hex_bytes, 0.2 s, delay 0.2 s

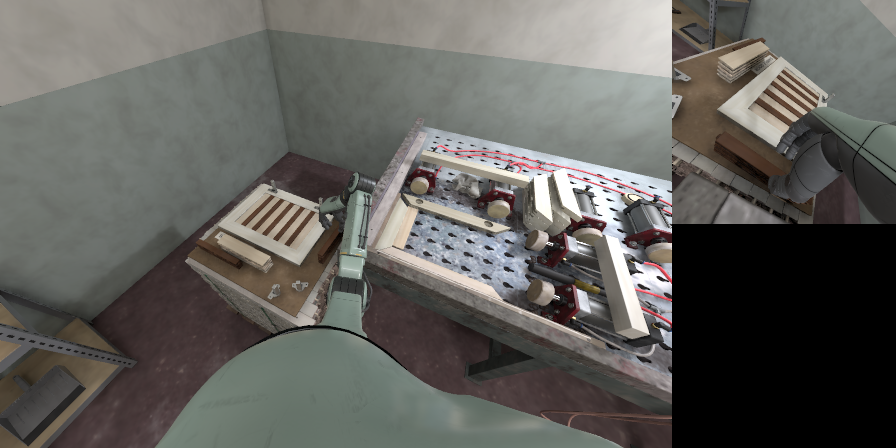R -7 709 579, 12 99 -7, -86 13 49, 38, tips 20 28 149, 30 85 150, 8 85 150, -13 48 79. Base. Head -15 50. Camera 1541, 0 77 64, 100 0 0

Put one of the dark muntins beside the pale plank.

8148218E07E7801801B358018118048007DA8008007E4806800800800800800800800800
